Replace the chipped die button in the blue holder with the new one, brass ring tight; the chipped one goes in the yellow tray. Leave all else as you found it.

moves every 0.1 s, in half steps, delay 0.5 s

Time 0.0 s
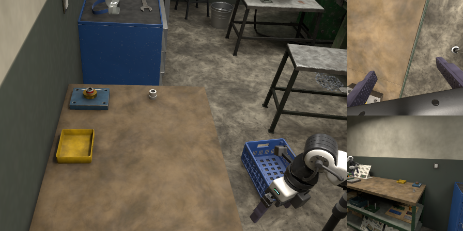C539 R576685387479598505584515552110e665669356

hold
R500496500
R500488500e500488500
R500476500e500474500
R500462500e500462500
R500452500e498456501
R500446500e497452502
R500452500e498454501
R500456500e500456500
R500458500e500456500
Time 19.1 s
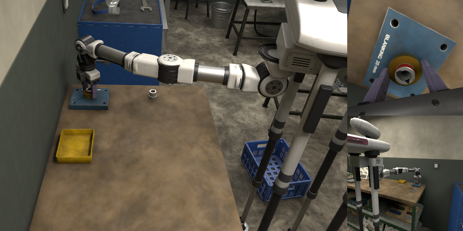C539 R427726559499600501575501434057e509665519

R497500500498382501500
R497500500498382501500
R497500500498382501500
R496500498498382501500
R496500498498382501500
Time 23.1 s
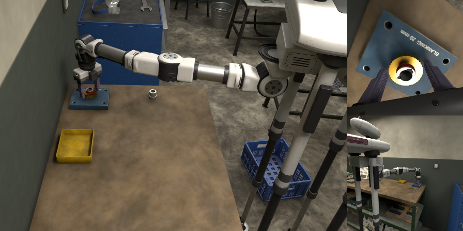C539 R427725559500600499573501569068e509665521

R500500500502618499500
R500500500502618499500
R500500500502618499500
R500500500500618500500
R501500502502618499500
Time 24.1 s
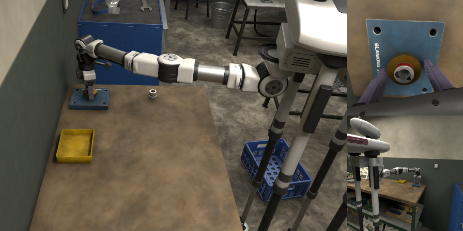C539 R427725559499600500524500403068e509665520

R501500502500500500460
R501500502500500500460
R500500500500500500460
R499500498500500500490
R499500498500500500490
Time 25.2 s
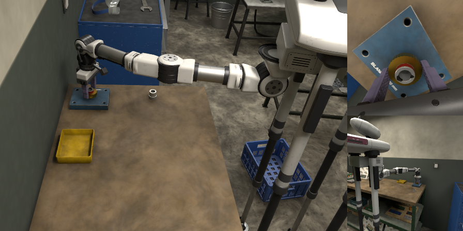C539 R427725559499600501471501404057e509665519

R499500498497406500500
R499500498498382501500
R499498498498382501500
R499500498497382500500
R499500498497382500500
R499500498497382500500
R499500498497382500500
R499498498497382500500
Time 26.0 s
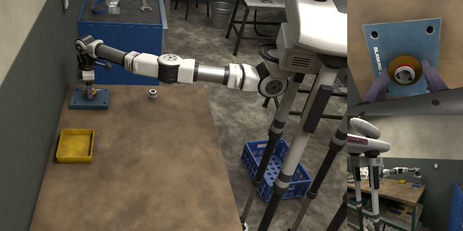C539 R427725559499600501532501405057e509665519

R499498498499380498500
R499498498499380498500
R499498498499382498500
R499498498499382498500
R497500500500382500500
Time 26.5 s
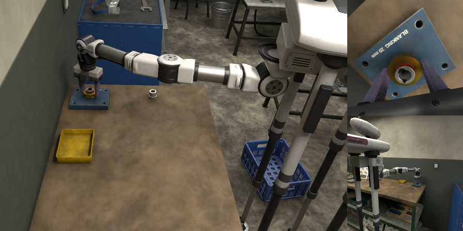C539 R427725559499600500598501479057e509665519

R497498500500380500500
R497498500498380501500
R496498498498382501500
R496498498498382501500e500506497
R498500497497382502500
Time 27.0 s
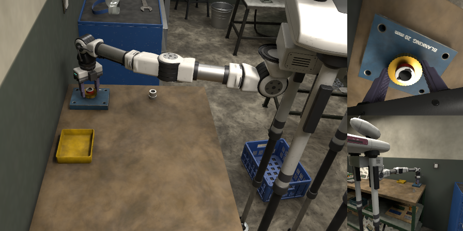C539 R427725559500600499568501574057e509664521

R498500497496380501500
R498498497497380500500
R498498497497382500500
R498498497497382500500
R498498497496380498500
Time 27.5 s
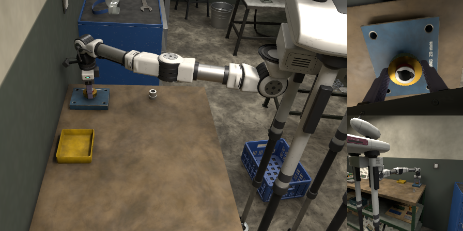C539 R427725559501600501471500596057e509665522

R498498497496380498500
R498498497497382500500
R498498497499382498500
R498498497500388500510
R498498497500424500500
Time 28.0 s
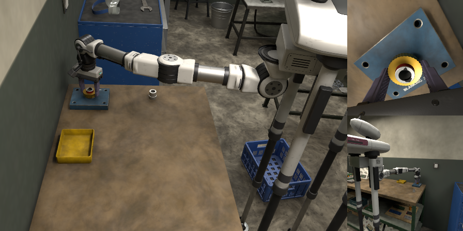C539 R427725559500600502403500523057e509665519

R498500497500472500500
R500500497500534500500
R500500497500586500500
R500498500500612500500
R500498503502618499500
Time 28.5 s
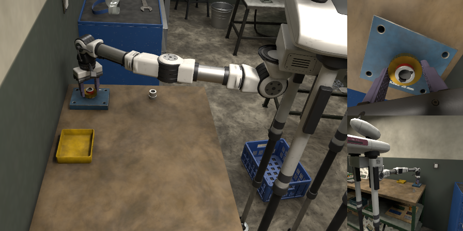C539 R427725559500600501428500431057e509665520

R500500500502618499500
R500502500500618500500
R499500498500618500500
R500500500500618500500
R500500500502618499500
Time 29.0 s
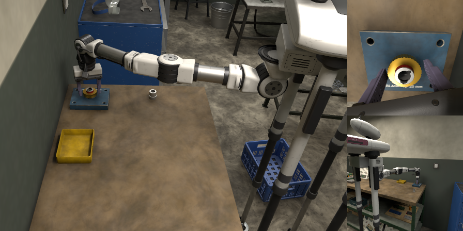C539 R427725559500600501403500477067e509665520

R500500500502618499500
R500500500503618500500
R500500500501618502500
R499500498500618500500
R500500500500618500500
